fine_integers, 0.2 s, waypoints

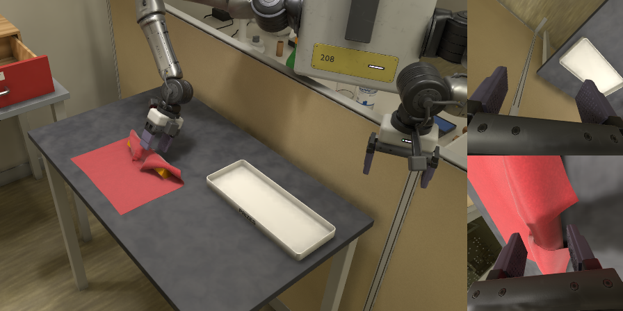R 233 -504 52, 43 -25 -86, -75 44 -50, 56. L 460 141 327, 0 0 -100, 0 -100 0, 94. Base. Camera 1221 71 876, -76 -25 -60, -34 94 4
23339,-50368,5243,-13951,24348,-6556,5647,46002,14129,32704,-31414,-5,10,9400,0,0,0

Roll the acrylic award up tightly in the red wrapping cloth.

23389,-50441,5225,-13982,24377,-6541,5647,46011,14128,32706,-31414,-5,7,9400,5,1,0
